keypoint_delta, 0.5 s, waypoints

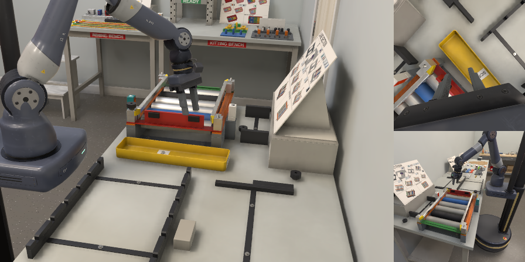R -7 496 1254, 20 97 -15, -60 0 -80, 44. Base. Camera 666, 1 42 91, 100 -3 0

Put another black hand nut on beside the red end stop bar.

R601518423523481545596481520
